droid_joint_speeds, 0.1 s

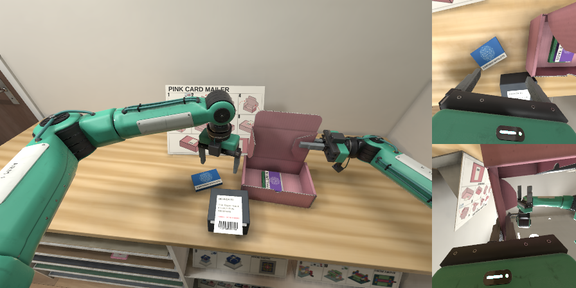R joints 51 59 -55 86 -20 63 -94, 623 -260 168, 10 99 -2, -99 10 -6, 8. L joints 87 22 -82 101 88 -97 61, 541 22 130, 0 0 -100, -31 -95 0, 103. Torso joints 614. Base. Camera 138 5 555, 77 5 -64, 7 -100 0

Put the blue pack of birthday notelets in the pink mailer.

[0.00, 0.00, 0.00, 0.00, 0.00, 0.00, 0.00, 1.00, -0.01, 0.08, 0.00, -0.02, -0.03, 0.00, -0.79, 0.00, 0.000, 0.000, 0.000, 0.00]
